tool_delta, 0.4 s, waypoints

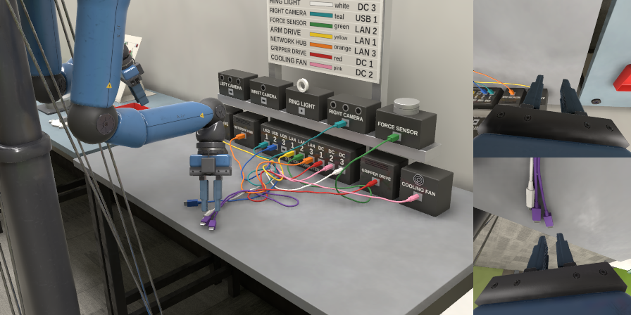R -90 592 1159, -4 91 -42, 100 0 -9, 20. L -336 479 1726, 31 94 16, -46 0 89, 34. Base. Camera 654, -2 38 93, 100 5 0

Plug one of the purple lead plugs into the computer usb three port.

R513499543501501501500 B500500500
